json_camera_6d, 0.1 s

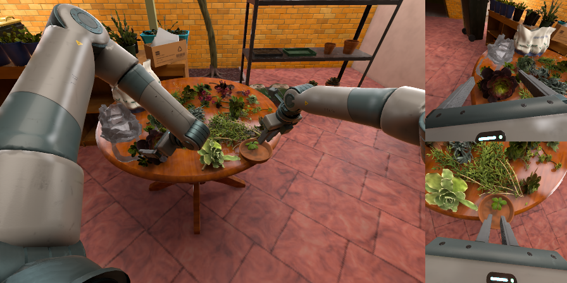R 208 -8 794, -17 45 88, 91 -26 31, 24. L -223 -14 756, -67 1 74, 47 -77 43, 128. Camera 613, 0 -77 -64
{"right": {"position": [0.208, -0.008, 0.794], "rotation": [-0.370, -0.853, 0.369, 0.914, -0.263, 0.309], "gripper": 0.024}, "left": {"position": [-0.223, -0.014, 0.756], "rotation": [-0.579, -0.638, -0.507, 0.468, -0.770, 0.434], "gripper": 0.128}}

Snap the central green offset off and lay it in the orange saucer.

{"right": {"position": [0.210, -0.031, 0.770], "rotation": [-0.370, -0.852, 0.370, 0.914, -0.262, 0.311], "gripper": 0.024}, "left": {"position": [-0.206, -0.014, 0.737], "rotation": [-0.576, -0.640, -0.509, 0.468, -0.769, 0.437], "gripper": 0.128}}
